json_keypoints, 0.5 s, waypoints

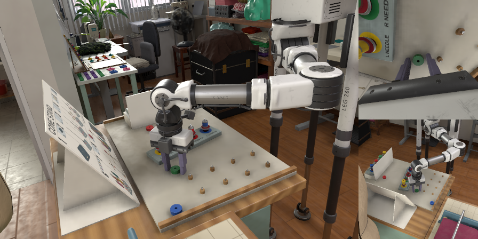R 759 60 28, 0 0 -100, -55 84 0, 40. Base. Camera 1040 666 501, -41 -80 -44, -86 50 -10
{"arm": {"points": [759.4, 60.2, 147.6, 775.6, 34.9, 27.6, 742.9, 85.0, 27.6]}, "base": [0.0, 0.0, 0.000]}

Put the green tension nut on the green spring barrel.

{"arm": {"points": [759.2, 60.0, 145.7, 764.6, 51.3, 25.8, 753.7, 68.1, 25.7]}, "base": [-0.1, 0.1, 0.000]}
